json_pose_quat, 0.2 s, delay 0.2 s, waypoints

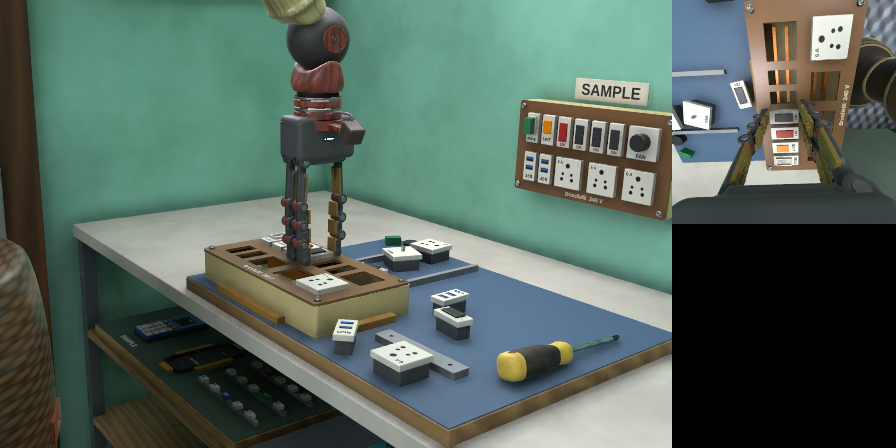R 532 191 85, 1 0 -100, -92 -39 -1, 47. Camera 304 -818 380, 24 94 -25, 97 -24 2
{"arm": {"position": [0.532, 0.191, 0.085], "rotation": [0.003, -0.834, 0.552, -0.003], "gripper": 0.047}}

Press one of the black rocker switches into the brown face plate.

{"arm": {"position": [0.532, 0.190, 0.085], "rotation": [0.006, -0.833, 0.553, 0.000], "gripper": 0.051}}
